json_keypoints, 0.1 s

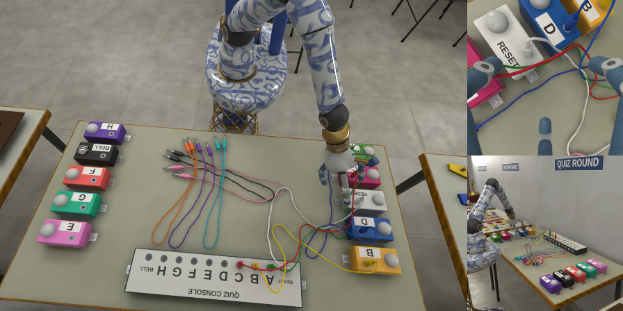R 529 368 124, 41 39 -82, 49 -86 -16, 109, tips 0 -62 147, 55 32 147, -54 31 147. Base. Camera 857 23 844, -49 -1 -87, -7 100 3
{"arm": {"points": [479.5, 321.5, 222.7, 497.7, 423.3, 134.1, 560.6, 313.0, 113.7], "thumb": [0.0, -61.8, 146.9], "index": [54.5, 31.5, 146.7], "middle": [-53.8, 31.2, 146.9]}, "base": [0.0, 0.0, 0.000]}

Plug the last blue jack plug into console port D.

{"arm": {"points": [469.3, 320.9, 226.9, 483.0, 420.5, 135.1, 539.6, 307.5, 111.0], "thumb": [0.0, -62.4, 146.8], "index": [54.8, 31.8, 146.4], "middle": [-54.1, 31.3, 146.9]}}
